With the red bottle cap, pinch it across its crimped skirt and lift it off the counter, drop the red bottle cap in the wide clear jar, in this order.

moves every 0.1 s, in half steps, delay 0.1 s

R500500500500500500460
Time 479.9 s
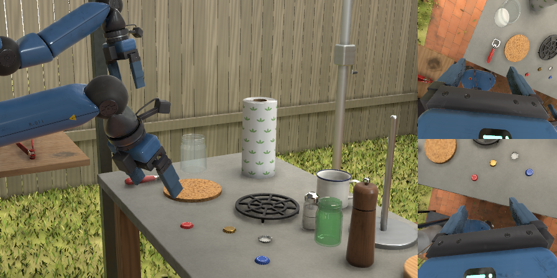C516 R473595496532585541577502436094e376554456 L442567621520598500570486430094e371539576

R502496509497500503460
R507492523492500507460
R516490539487498509466
R519488552481496514500
R521484561478494517500
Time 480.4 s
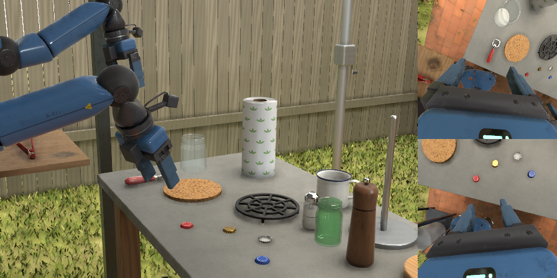C516 R476593504525591533578501437050e388555457 L442567621520598501570486430094e371539576

R524482564476494518500
R524480567475494519500
R522478568472494519500
R522478565473494518500
R523478563478496517500
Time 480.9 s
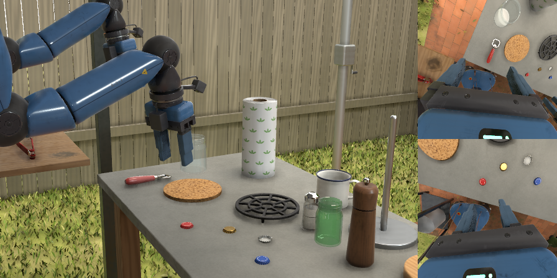C516 R483587524506600507581500442050e415552474 L442567621520598500570486430094e371539576

R519482555484496512500
R513484542489498509500
R508490525494498505500 L499498498
hold
hold
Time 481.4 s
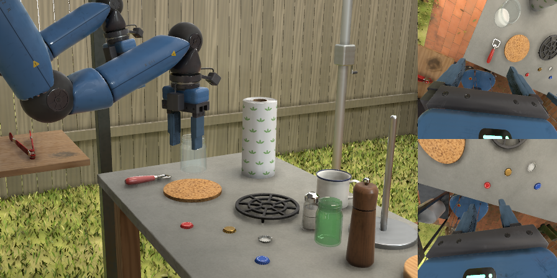C516 R486585532500600499582500443050e426547485 L442567621520598500570486430094e371539576

hold
hold
hold
R500506500e500508500 L500508500e500508500
R500518500e500518500 L500518500e500518500
R500530500e500530500 L500530500e500530500
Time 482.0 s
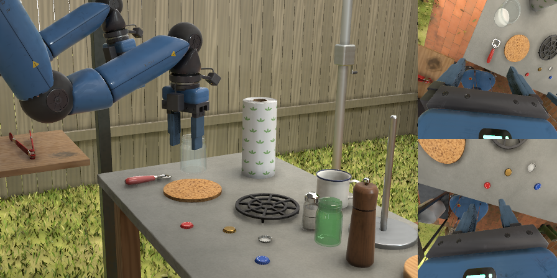C516 R486586532500600500582500443050e425549484 L442568621520598500570486430094e371541576

R500538500e500538500 L500538500e500538500
R500548500e499542498 L500548500e499544498
R500550500e499542498 L500550500e497544497
R500544500e499542498 L500544500e499542498
R499540498e500542500 L500538500e500540500
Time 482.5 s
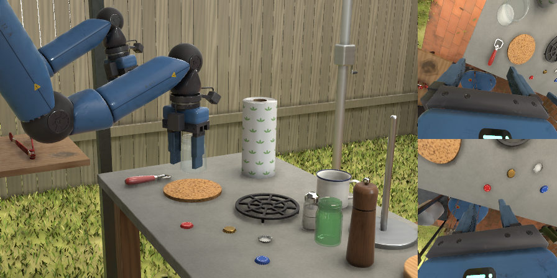C516 R486598532500600500582500443050e425560484 L442581621520598500570486430094e370553576

R499538498e500540500 L499538498e500540500
R500540500e500540500 L499540498e499540498
R500536500e500540500 L500538500e500540500
R500540500e500542500 L500540500e500540500
R500540500e500540500 L500540500e500540500
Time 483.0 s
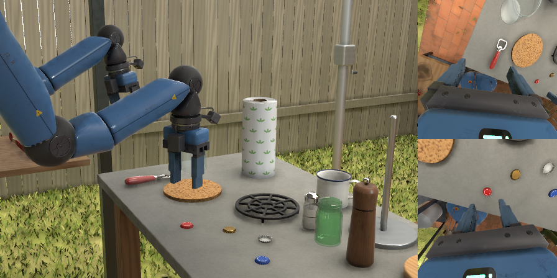C516 R486609532500600500582500443050e425571484 L442592621520598500570486430094e370564576

R500540500e500540500 L500538500e500540500
R500538500e500540500 L500538500e500540500
R500538500e500540500 L500538500e500540500
R499538498e500540500 L500538500e500540500
R499538498e500540500 L500538500e500540500
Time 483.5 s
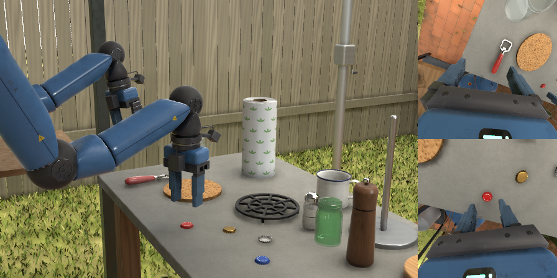C516 R486621532500600500582500443050e425582484 L442603621520598500570486430094e371575576

R500534500e500540500 L500532500e501538502
R500522500e501536502 L499522498e503534503
R498510501e501520502 L499510498e501520502
hold
hold
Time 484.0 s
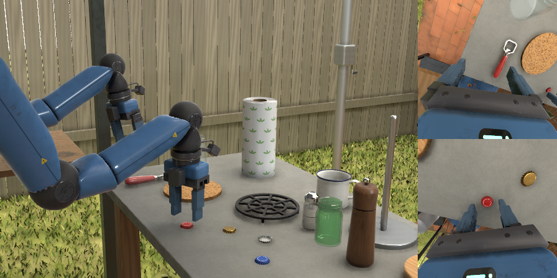C516 R486627532500600500582500443050e425589484 L442609621520598500570486430094e371582577

hold
hold
R500500500500500500494
R500504500
R499508498
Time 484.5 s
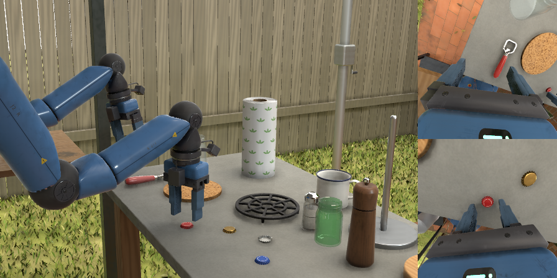C516 R486628532500600500582500443044e425589484 L442609621520598500570486430094e371582576

R497510497
R500510497
R500512497
R499512498
R500510500
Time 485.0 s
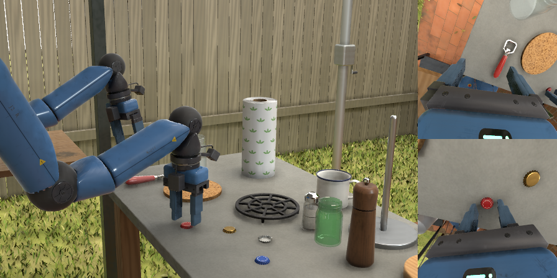C516 R486630532500600500582500443044e424590484 L442609621520598500570486430094e371582576

R500510500
R500510500
R500510500
R500510500 L500500500
R499512498
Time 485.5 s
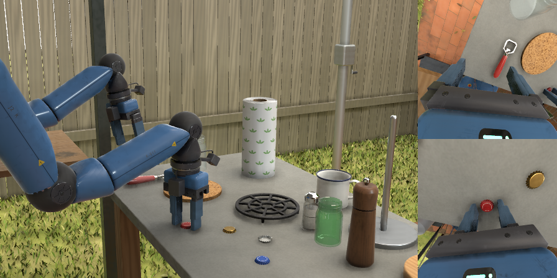C516 R486633532500600500582500443044e424590483 L442609621520598500570486430094e371582576

R500500500
hold
R500500500
hold
hold
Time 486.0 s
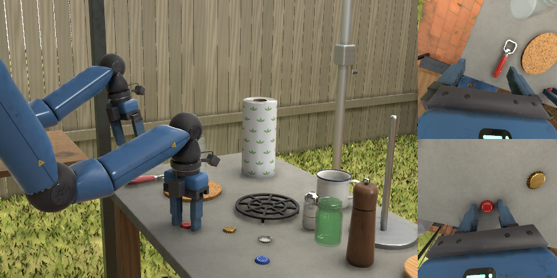C516 R486633532500600500582500443044e424590483 L442609621520598500570486430094e371582576

hold
R500500500500500500479
R500504500
R500506500
R500508500
hold
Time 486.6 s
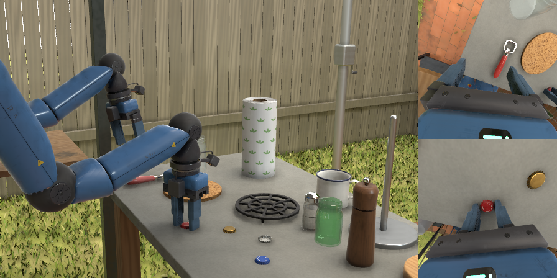C516 R486633532500600500582500443031e424590483 L442609621520598500570486430094e371582576

hold
R499508498500500500491
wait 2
R501488504
R501470513502500499500
R503454537506498495500
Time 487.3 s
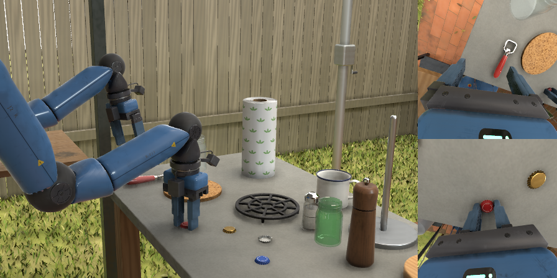C516 R486631533500600500582500443031e425590484 L442609621520598500570486430094e371582576

R501450560512496492500
R501452581521496487500
R505454594527494482500
R507460597531492481500
R508464594531492481500
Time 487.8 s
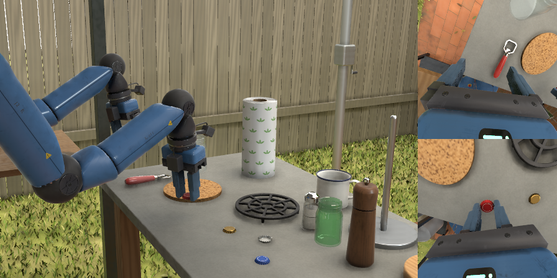C516 R487618555513597521585500448031e425587490 L442609621520598500570486430094e371582576

R506466593531492481500
R506468593532492482500
R509468596532492482500
R510468600532490482500
R513464603529490485500
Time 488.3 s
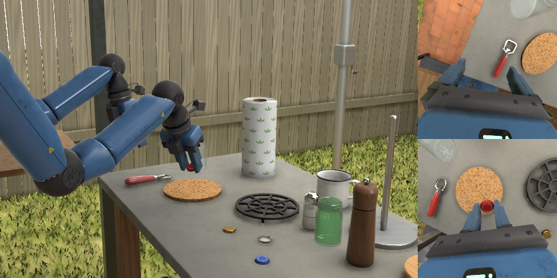C516 R489609582525583549589500455031e425585496 L442609621520598500570486430094e371582576

R513462603525490489500
R511462601515490493500
R506464601506490498500
R497472603502490499500
R490482601502492499500
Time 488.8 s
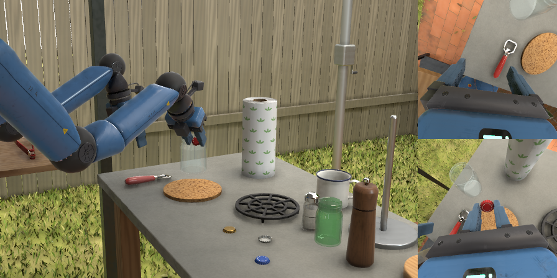C516 R491600608524576561593500463031e431573512 L442609621520598500570486430094e371582576

R488492593502492499500
R488500584500494500500
R491506569500496500500
R493510553500496500500
R495514534
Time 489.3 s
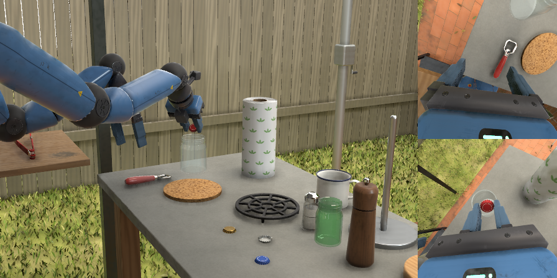C516 R487600631521575562595500468031e434554527 L442609621520598500570486430094e371582576

R499514517
R501512504
hold
hold
hold
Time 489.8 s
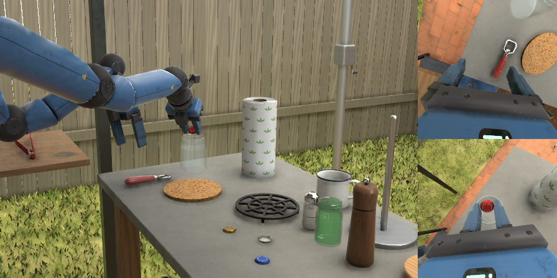C516 R487602635520575562595500469031e435550529 L442609621520598500570486430094e371582576

R500500500500500500515
hold
hold
R499498498
hold
hold
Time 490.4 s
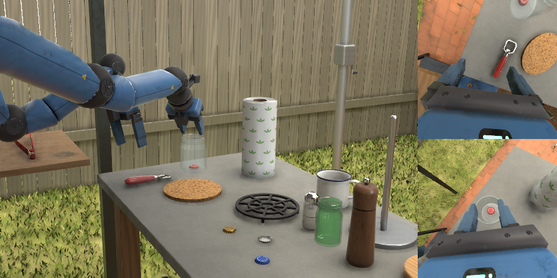C516 R487602635520575563595500469046e435550529 L442609621520598500570486430094e371582576

R499490498500500500514
R499470496
R497448487500500500528
R492430475
R487428461
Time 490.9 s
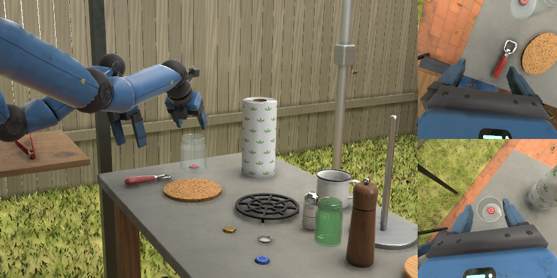C516 R486594633520575563595500469081e434555527 L442609621520598500570486430094e371582577

R485436455
R485452458
R488466465
R493482477
R496494493
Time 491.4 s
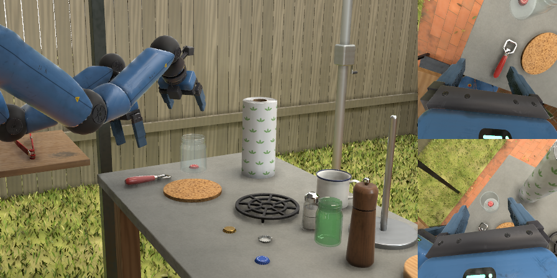C516 R483580622521575563595500469088e432564521 L442609621520598500570486430094e371582576

hold
hold
hold
hold
hold
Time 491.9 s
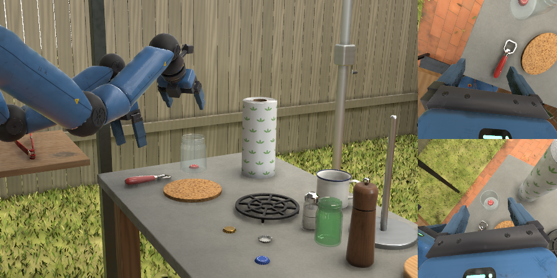C516 R483580622520575563595500469088e432563521 L442609621520598500570486430094e371582576

hold
hold
hold
hold
hold
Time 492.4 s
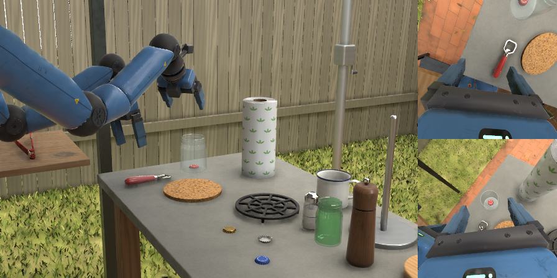C516 R483580622520575563595500469088e432563521 L442609621520598500570486430094e371582576

done
